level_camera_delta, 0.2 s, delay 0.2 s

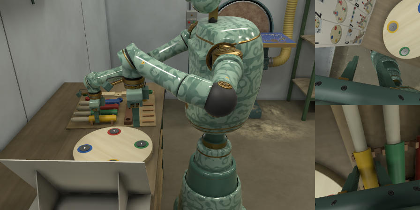R -324 731 1316, 0 100 0, -3 0 100, 38. L -80 473 839, 1 100 0, -8 0 100, 44. Base. Camera 769, -1 45 89, 100 2 0

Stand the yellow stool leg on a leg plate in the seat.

R499499499500500500462 L500500500 B500500500
